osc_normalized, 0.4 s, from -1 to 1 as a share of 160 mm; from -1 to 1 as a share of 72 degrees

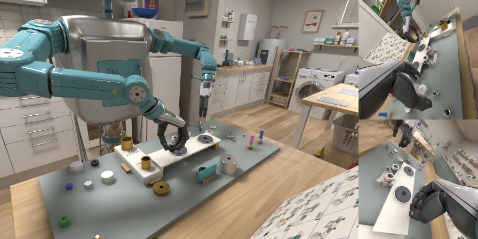R 506 -52 111, 2 2 -100, 44 90 3, 19, tips 16 28 124, 24 62 125, 7 62 125. L 384 257 122, 1 -1 -100, -64 77 -2, 66, tips 15 -6 125, 24 -87 126, 6 -87 126. Base. Camera 898 -439 436, -63 67 -39, 71 70 5

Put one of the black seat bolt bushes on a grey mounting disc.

[-0.109, 0.285, -0.065, 0.002, 0.004, 0.127, 0.90, 0.000, 0.000, 0.000, 0.000, 0.000, 0.000, 0.000, 0.000, 0.000, 0.000, 0.000, 0.000, 0.000, 0.000, 0.000, -0.37, 0.000, 0.000, 0.000, 0.000, 0.000, 0.000, 0.000, 0.000, 0.000, 0.000, 0.000, 0.000]
